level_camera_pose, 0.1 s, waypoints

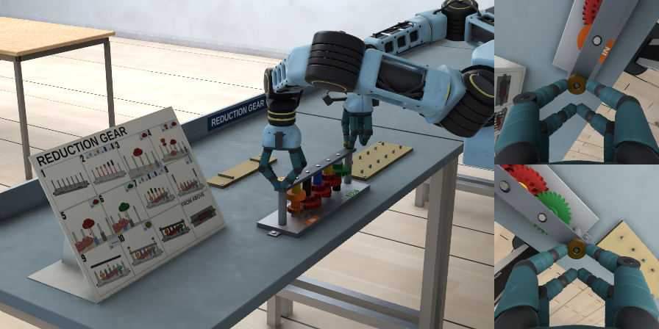R 274 607 1875, 0 100 0, -14 0 99, 19, tips 18 -18 130, 19 18 131, -19 7 127, -19 -6 127. L 73 607 1594, 1 100 0, 98 -1 -19, 19, tips 19 18 130, 19 -17 131, -19 -6 128, -19 6 128. Base. Camera 733, 0 34 94, 100 0 0
R568652719500600500486500599019t500500500i500500500m500500500r500500500 L518652648501600500598499481019t500500500i500500500m500500500r500500500 B500500500

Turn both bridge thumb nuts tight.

R568652715500600500565500576004t500508497i500485494m500498498r500503499 L515652651500600500552500414005t499491497i500514495m500504498r500496498
